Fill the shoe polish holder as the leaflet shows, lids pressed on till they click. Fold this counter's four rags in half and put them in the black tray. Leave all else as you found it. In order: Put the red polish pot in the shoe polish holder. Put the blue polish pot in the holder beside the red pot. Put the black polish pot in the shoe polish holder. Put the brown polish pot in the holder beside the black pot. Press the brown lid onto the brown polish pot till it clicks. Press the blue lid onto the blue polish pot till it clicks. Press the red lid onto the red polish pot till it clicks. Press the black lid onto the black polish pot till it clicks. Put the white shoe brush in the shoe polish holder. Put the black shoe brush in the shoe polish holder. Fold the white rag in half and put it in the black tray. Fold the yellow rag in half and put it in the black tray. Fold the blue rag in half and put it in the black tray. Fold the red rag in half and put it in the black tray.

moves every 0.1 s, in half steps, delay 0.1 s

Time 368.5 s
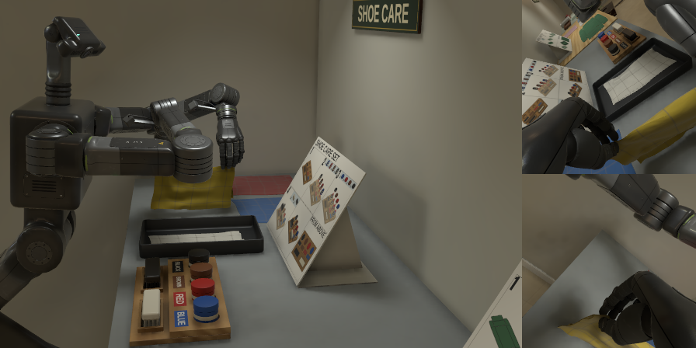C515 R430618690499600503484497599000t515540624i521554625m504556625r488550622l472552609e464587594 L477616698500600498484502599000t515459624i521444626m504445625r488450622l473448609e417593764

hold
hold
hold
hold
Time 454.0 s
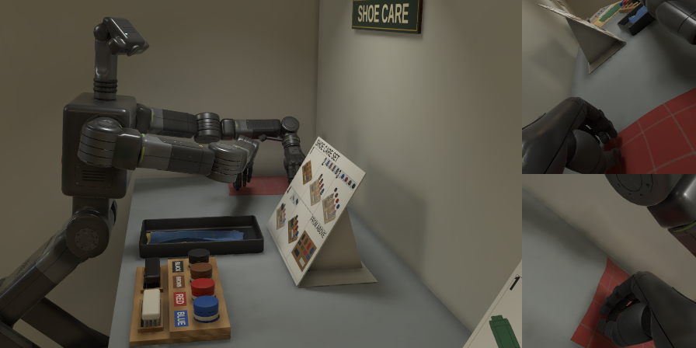C515 R484650758497597524487476596004t515537624i521556625m504556625r488557622l472559609e478602647 L533650758503599484483516597014t515468624i521439626m504439625r488438622l473436609e457601770

R498508496 L496506497
L495502496
R500502496 L497502495
R501502493 L498502492
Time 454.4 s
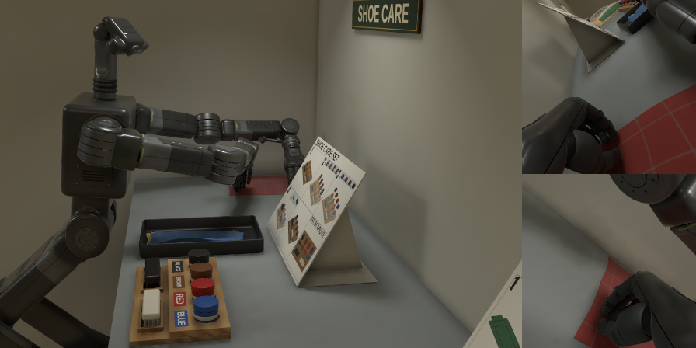C515 R484652757497597524487476596003t515538624i521556625m504556625r488557622l472559609e477603647 L533651758503599485483516597014t514468624i521439626m504439625r488438622l473436609e458602770

R501502488 L500502487t501499500
R501500484 L500502482
R501500479t500497501 L500502478
R502498474t500496501e509494482 L500504473
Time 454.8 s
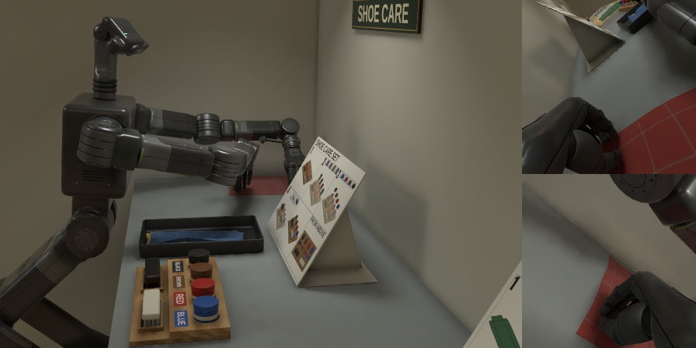C515 R484652756497597524487476596000t515540624i521556625m504556625r488557622l472559609e478604645 L533651757503599485483515597017t514471625i521439626m504439625r488438622l473436609e457602770

R502498474t500495501e510494479 L501504470t501495500
R502498474t500494501e510496479 L501504470t501494499
R501500475t500494501e508502480 L501504470t502494499
R502500474t500494502e507500478 L501504472498500501500t502493499
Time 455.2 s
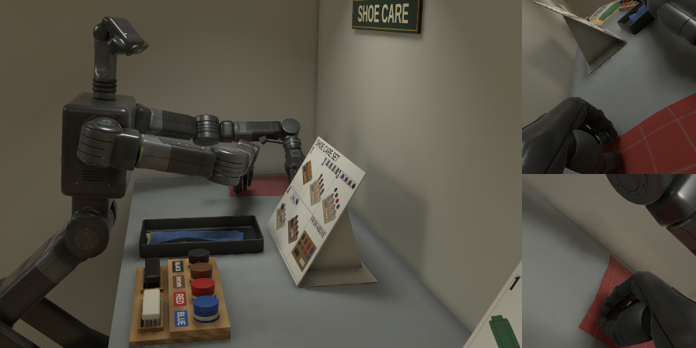C515 R485652751497597524487476596001t515540623i521556625m504556625r488557622l472559609e480603641 L533651753503599485483515597017t514471625i521439626m504439625r488438622l473436609e457603770

R502500474t500494502 L501504470t502493499
R502500474t500493502 L501502470
R503500476 L499502471t501495498
R502500479t499492502 L501502475
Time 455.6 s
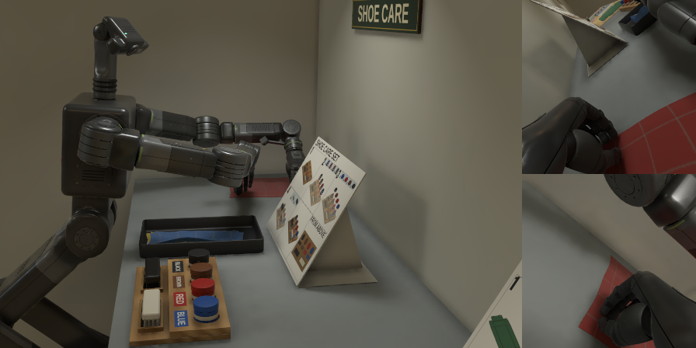C515 R485652747497597524487476596001t515540624i521556625m504556625r488557622l472559609e481603636 L534651748503599485483515597013t516467625i521439626m504439625r488438622l473436609e457604769

R502500481t499492502 L501502479
R501500484t499492502 L499500485
Rt499491502 Lt500499500
Lt500499500
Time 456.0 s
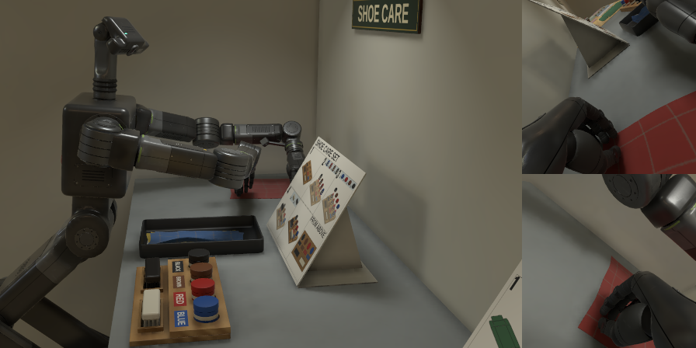C515 R486652744497597524487476596002t515539624i521556625m504556625r488557622l472559609e482603633 L534652745503599485483516597011t516465623i521439626m504439625r488438622l473436609e457605769

Lt500500501
L498500496
Lt500501501
R499502494t499491502 L499500494t500502500
R500502491 L500500491
R502502486 L500500487t499502500
R502502481 L500502482e502498499
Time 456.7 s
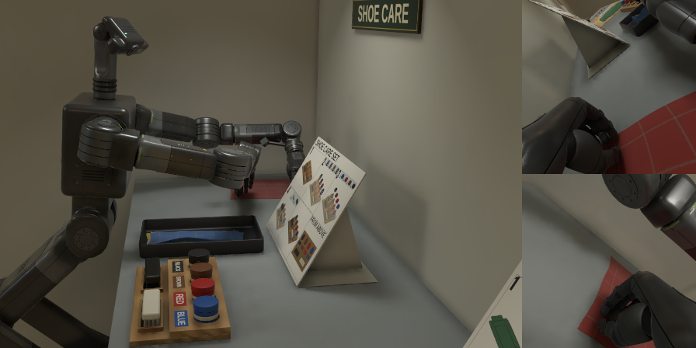C515 R486652744497597524487476596003t515538624i521556625m504556625r488557622l472559609e482603632 L534652745503599485483516597013t516467624i521439626m504439625r488438622l473436609e457606769

R501502477 L501502477t499500500
R502502474 L502502474
R504502473 L503504471t500496499
R504502473 L501504472
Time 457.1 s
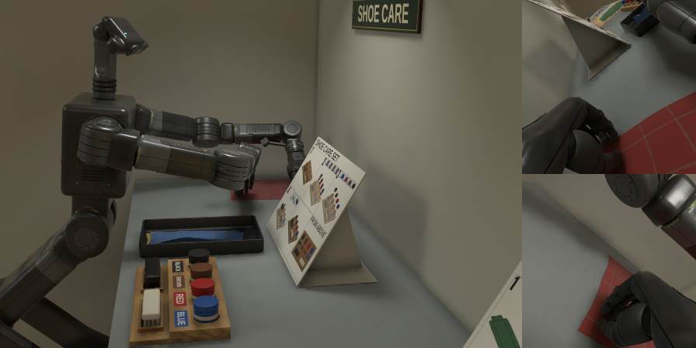C515 R486651740497597524487476596003t515537624i521556625m504556625r488557622l472559609e483603629 L535651742503599485483515597017t515471625i521439626m504439625r488438622l473436609e457605769

R502502474 L500504473t500495499
R501502472 L500504473t500494499
R502502474 L501504472
R502502474e503498480 L501502472t501494499
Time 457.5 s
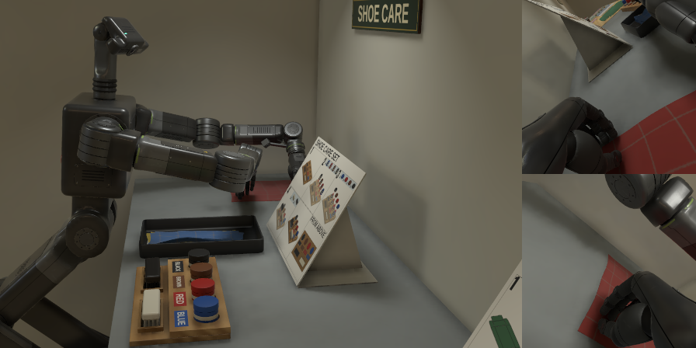C515 R487651736497597524487476596003t515537624i521556625m504556625r488557622l472559609e484603624 L535651738503599485483515597016t514470625i521439626m504439625r488438622l473436609e457606768

R504502473e503496480 L501502472
R503502471 L500502473t501495499
R501502472 L500502473
R502502474 L501500475
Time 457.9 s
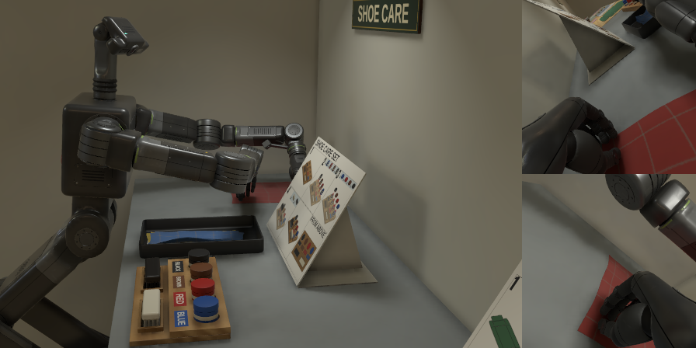C515 R488651731497597524487476596003t515537624i521556625m504556625r488557622l472559609e485602620 L536652733503599485483515597013t515467624i521439626m504439625r488438622l473436609e458606767

R502502474t500492502 L502500474t501498500
R502502474 L502500474t501499500
R502502474 L501500475t501500500
R502504474 L500500478
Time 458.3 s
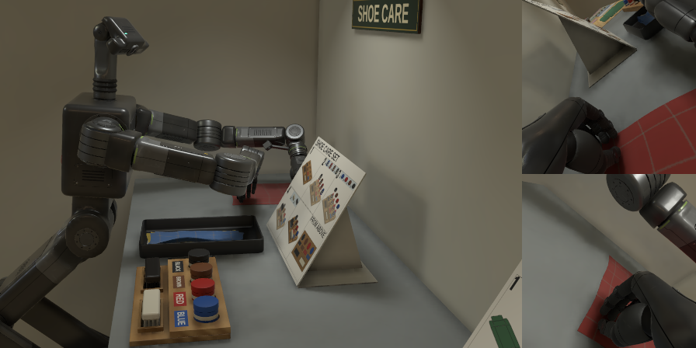C515 R488651727497597524487476596004t515537625i521556625m504556625r488557622l472559609e485602616 L537652729503599485483516597012t515466624i521439626m504439625r488438622l473436609e458607765

R502504479 L500500482t501500500
R501504484 L499502485
R499502489
L499502494
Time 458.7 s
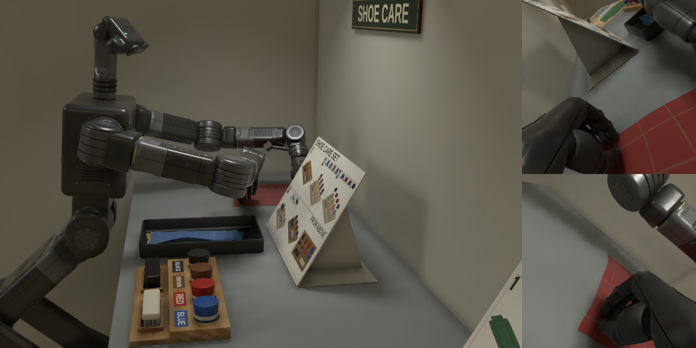C515 R489651723497597524487476596003t515538625i521556625m504556625r488557622l472559609e485603612 L537651726503599485483516597014t515468624i521439626m504439625r488438622l473436609e459607764

hold
Lt500498499
hold
R500502496 L499502494
R501502493t500491501 L497502490
R503502487 L499502485t500497500
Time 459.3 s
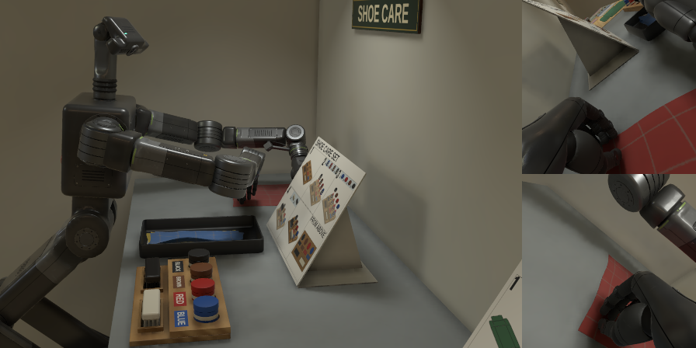C515 R489651723497597524487476596003t515538625i521556625m504556625r488557622l472559609e485603612 L537652726503599485483516597015t515469624i521439626m504439625r488438622l473436609e459607764

R502502481 L499502480
R501502477t500492502 L501502477t500496500
R502502474 L502502474t500496499
R502502474 L501502472t500495499
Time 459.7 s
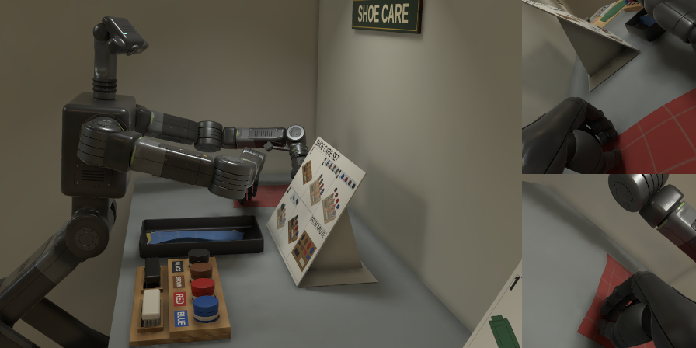C515 R489651720497597524487476596004t515536624i521556625m504556625r488557622l472559609e485603609 L537651723503599485483516597016t515469625i521439626m504439625r488438622l473436609e459608763

R502502474 L501502472
R502502474e499498480 L500502473
R502502474e499498480 L501502475
R502502479e498500483 L500502478
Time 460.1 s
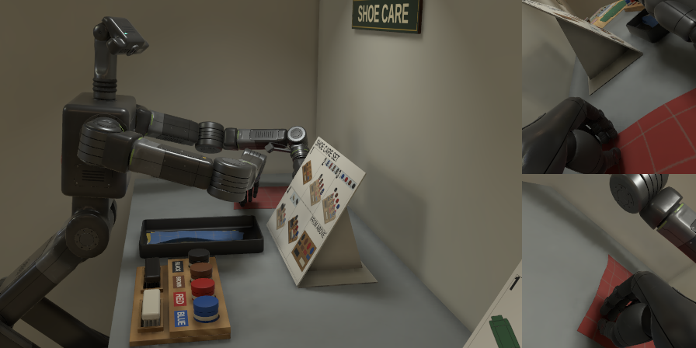C515 R490651716497597524487476596004t515537624i521556625m504556625r488557622l472559609e484603605 L538652719503599485483516597013t515467624i521439626m504439625r488438622l473436609e460608761

R501502484e498502488 L500502482
R501500488t499486501i500506500m500507500r500506500l500506500 L501498488t501501500i500496500m500497501r500497500l500497500
R499496494t499482501i500508500m500509500r500508500l500507500 L499494494t501502500
R499488498t499482501l500507500 L497484499t501503499i500497500m500497500l500498500
